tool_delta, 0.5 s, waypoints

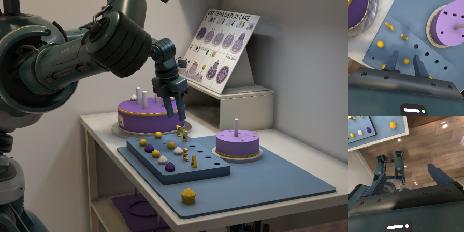R -102 182 1153, 0 100 0, 36 0 -93, 110. L 3 424 1622, 18 97 19, 69 1 -72, 41. Base. Camera 557, 0 26 97, 100 1 0

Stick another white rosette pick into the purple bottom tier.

R500500500 L429569532500500500500
